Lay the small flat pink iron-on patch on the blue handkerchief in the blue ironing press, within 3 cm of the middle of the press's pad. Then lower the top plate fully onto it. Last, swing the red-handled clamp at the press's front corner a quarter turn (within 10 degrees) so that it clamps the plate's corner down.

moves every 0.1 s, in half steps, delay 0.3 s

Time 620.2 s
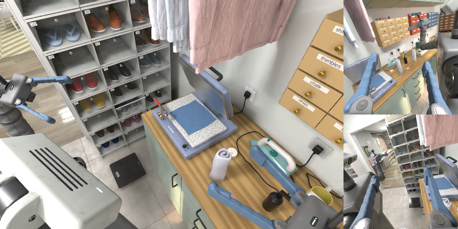C549 R530599297435507576576511564124e582677249 L413609358598507481480536409124e343687363

hold
Le510502508
Le525504521
Le539504533
Le547504541
Le551502542
L504502500500500502460e549498541
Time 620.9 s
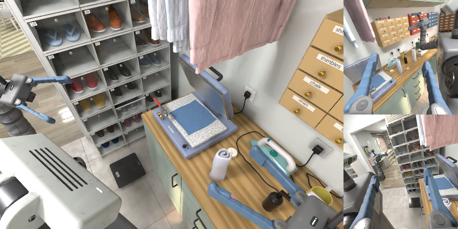C549 R530599297435507576576511564124e582677249 L413609358598507481480536409124e346688365

L526510503496502508460e531492531
L554522504495506518460e511484520
L588538507491508528481
L612550509487510536500
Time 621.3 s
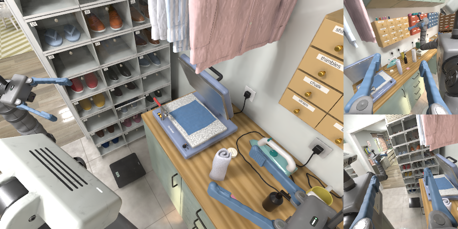C549 R530599297435507576576511564124e582677249 L414609358598508481479535409084e353688372

L628558508485508540500
L634564506485506540500
L634566502485504538500
L634568498487502536500e491416536
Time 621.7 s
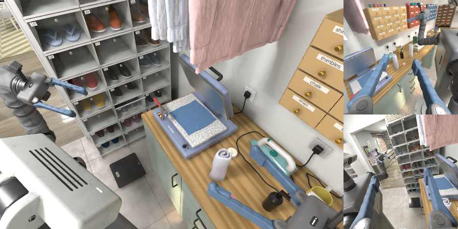C549 R530599297435507576576511564124e582677249 L430616359594523475469525408065e351682374

L632570496487500534500e507414544
L632572492487498532500e536422555
L630572488487494530500e568444564
L628574484489492530500e600466567
